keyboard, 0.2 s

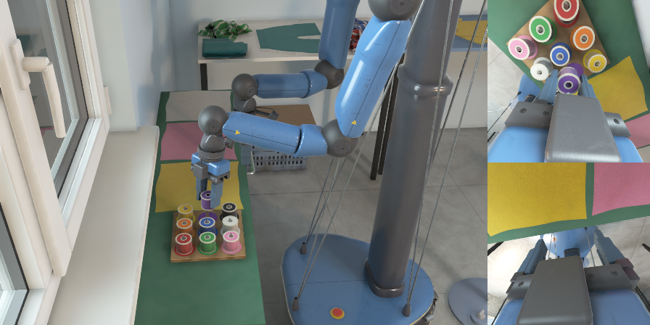R 0 866 1368, 0 100 0, -7 0 100, 94. L -97 837 1090, -9 99 -12, -75 1 66, 41. Base. Camera 1682, 0 55 83, 100 0 0

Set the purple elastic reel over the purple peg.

L> a5 f4 w14 x2
